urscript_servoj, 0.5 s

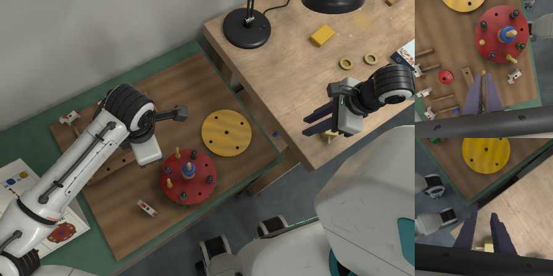R joints 115 61 -105 131 102 -73 8, 368 -173 153, 13 23 -97, 87 -50 0, 28. L joints 112 58 -98 113 104 -95 -29, 407 264 182, 1 1 -100, -99 -10 -1, 7. Torso joints 339. Base. Camera 177 234 871, 31 -17 -94, -31 -95 7
servoj([2.0081, 1.0581, -1.8320, 2.2789, 1.7751, -1.2694, 0.1457]) # right
rq_move(198) # right
servoj([1.9553, 1.0188, -1.7125, 1.9757, 1.8191, -1.6659, -0.5145]) # left
rq_move(241) # left
set_torso([0.339])
set_base([0.000, 0.000, 0.0000])

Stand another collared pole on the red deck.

servoj([2.0090, 1.0558, -1.8312, 2.2780, 1.7761, -1.2696, 0.1473]) # right
servoj([1.9771, 0.6896, -1.6619, 2.0323, 1.9256, -1.5841, -0.1379]) # left
rq_move(255) # left
set_base([0.000, 0.000, -0.0001])
